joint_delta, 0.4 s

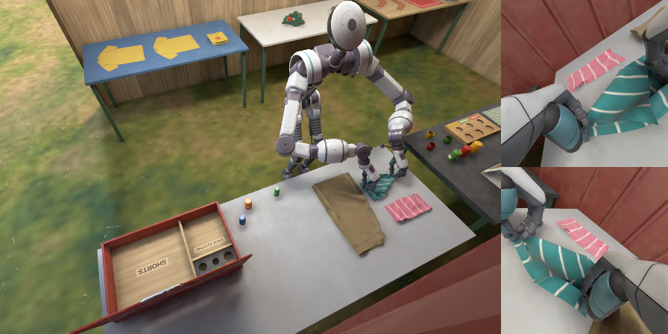R joints 75 36 -69 108 29 -73 56, 712 -37 18, 0 -1 -100, 98 20 0, 4, tips 22 49 150, 30 72 152, 6 75 153. L joints 63 45 -56 112 24 -76 60, 711 179 18, 2 0 -100, -100 -6 -2, 2, tips 23 -51 150, 30 -71 152, 6 -76 152. Torso joints 468. Base. Camera 1280 -1078 1369, -57 25 -78, 39 92 0

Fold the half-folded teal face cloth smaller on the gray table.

R499499499497498502500507t499495502i500503501m500502501 L499499499496500502499504t500503501i500498501m500499501 B500500500
